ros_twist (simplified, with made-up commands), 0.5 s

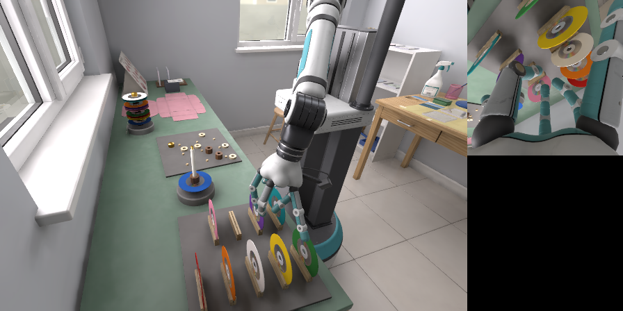R 489 489 174, 27 6 -96, 96 -7 26, 26, tips 0 -21 147, 111 -36 131, 12 17 147, -13 17 146, -110 -36 131. Base. Camera 720 864 606, -29 -79 -54, -94 33 2

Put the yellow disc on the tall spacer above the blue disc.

twist: {linear: {x: -0.012, y: 0.119, z: -0.034}, angular: {x: 0.05, y: 0.03, z: 0.00}}
gripper: {position: 0.026}
thumb: {thumb_x: 0.000, thumb_y: 0.000, thumb_z: 0.000}
index: {index_x: 0.000, index_y: 0.000, index_z: 0.000}
middle: {middle_x: 0.000, middle_y: 0.000, middle_z: 0.000}
ring: {ring_x: 0.000, ring_y: 0.000, ring_z: 0.000}
little: {little_x: 0.000, little_y: 0.000, little_z: 0.000}
cmd_vel: {linear: {x: 0.000, y: 0.000}, angular: {z: 0.000}}
